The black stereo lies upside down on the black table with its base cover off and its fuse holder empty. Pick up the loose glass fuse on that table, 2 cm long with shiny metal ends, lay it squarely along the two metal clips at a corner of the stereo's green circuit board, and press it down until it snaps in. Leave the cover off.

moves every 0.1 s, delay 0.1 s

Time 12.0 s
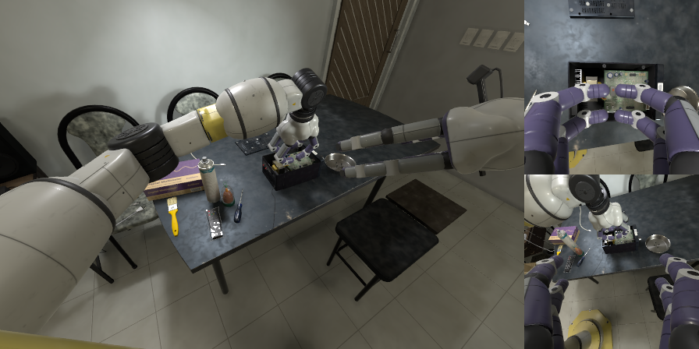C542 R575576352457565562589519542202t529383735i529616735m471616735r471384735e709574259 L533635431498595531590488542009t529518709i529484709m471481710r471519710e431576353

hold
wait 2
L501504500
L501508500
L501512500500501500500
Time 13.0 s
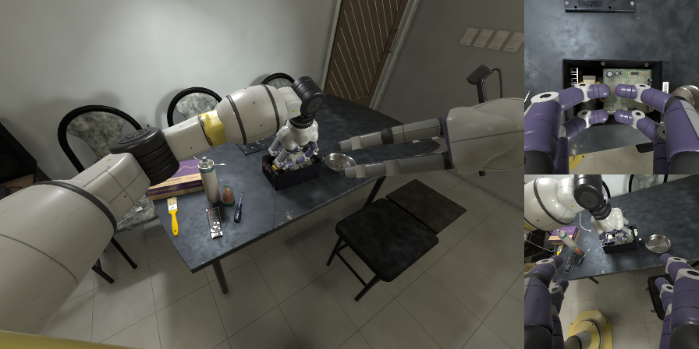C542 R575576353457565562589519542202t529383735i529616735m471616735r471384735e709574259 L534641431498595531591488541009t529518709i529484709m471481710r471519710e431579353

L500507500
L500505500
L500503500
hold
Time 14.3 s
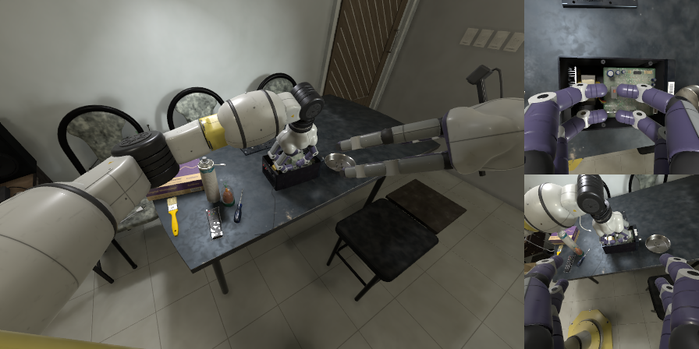C542 R575576353457565562589519542202t529383735i529616735m471616735r471384735e709574259 L534645431498595531591488541017t529521710i529479710m471478711r471521710e431581353

hold
Lr500501501
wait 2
L499497500r500502501
L498494499500500502500e505499500
L494491498500499506500r500501500
L491492496501498510500
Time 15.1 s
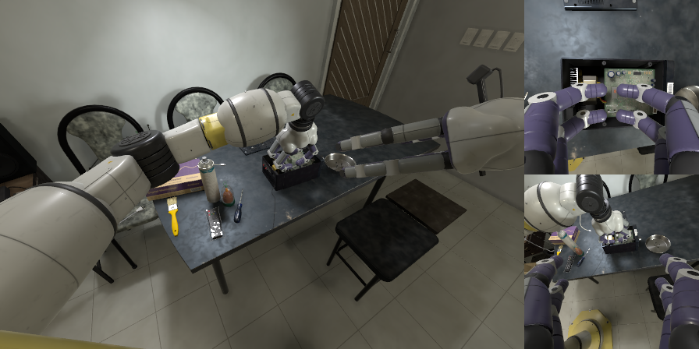C542 R575575353457565562589519542202t529383735i529616735m471616735r471384735e709574259 L533643431497595531591489541017t529522710i529479710m471478711r471523711e431580353

L490495497501498512500r500499499
L492499496501498511500r500499500
L495502498
L498504499500499503500
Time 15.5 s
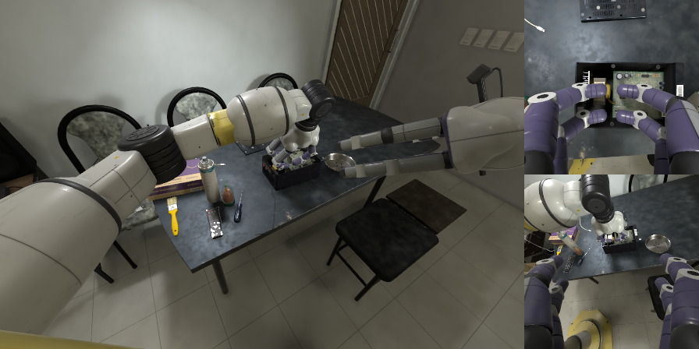C542 R575575353457565562589519542202t529383735i529616735m471616735r471384735e708574259 L529641429483593532590502543017t529522710i529479710m471478711r471522711e437576352

L499505500
L501505499
L501505500
L500506500
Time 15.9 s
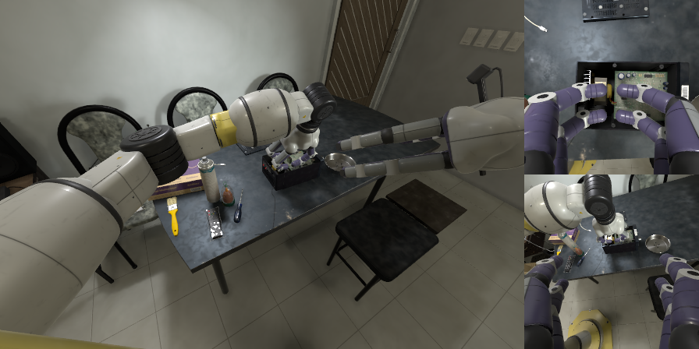C542 R575575353457565562589519542202t529383735i529616735m471616735r471384735e709574259 L528642429482593532590503543017t529522710i529479710m471478711r471521710e438577352

L499506500r500501501
L499507500r500502501
Lt500501501
L499507500t500501502r500503502
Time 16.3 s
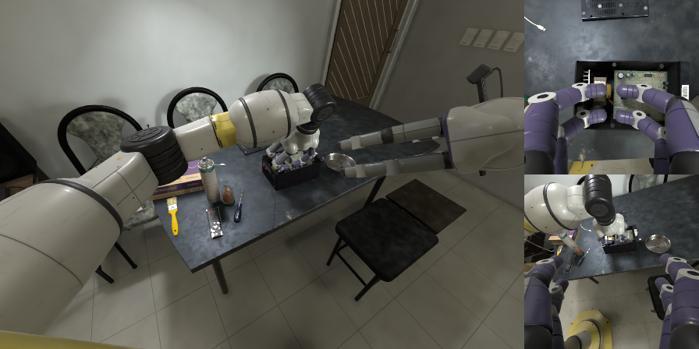C542 R575575353457565562589519542202t529383735i529616735m471616735r471384735e709574259 L529643429482593532590502543016t530521709i529479710m471478711r471520709e438577352

hold
hold
L498506501501500503500t500502503r500504503
L497505501503500504500
L498503500506500505500
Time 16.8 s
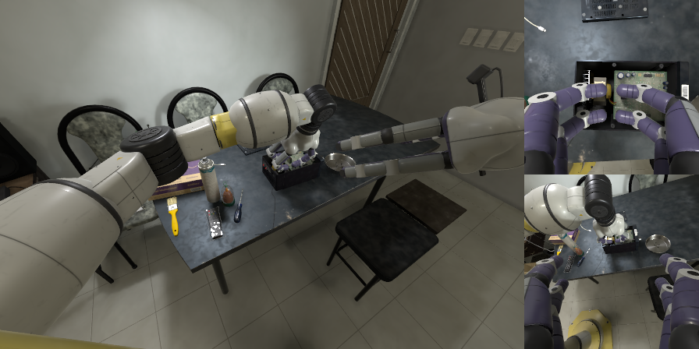C542 R575575353457565562589519542202t529383735i529616735m471616735r471384735e709574259 L529643429481592534590503543017t530521710i529479710m471478711r471521709e438577352

L498500500508500506500r500504503
L499499500510500506500
L499500500510500506500t500500499
L499502500507500505500t500499499r500503504
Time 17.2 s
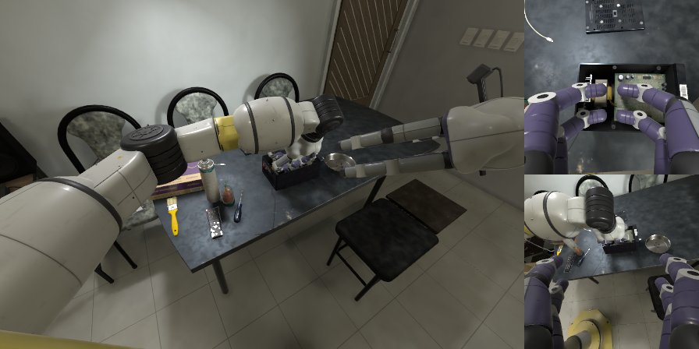C542 R575575353457565562589519542202t529383735i529616735m471616735r471384735e708574259 L528642429475586545590503543018t530523712i529479710m471478711r471522710e438576352

L499505501504500503500t500499499
L499507501
L497509502
L497510502
